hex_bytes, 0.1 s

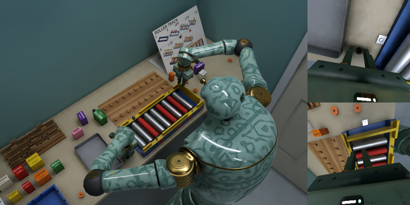R 173 1138 1035, -1 100 -1, 68 0 -73, 20. L -119 1270 638, 0 100 0, 73 0 68, 32. Base. Camera 2134, 1 79 62, 100 -1 0

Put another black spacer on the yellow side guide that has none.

800800800800800800D0B800800800800800800FFF800800800
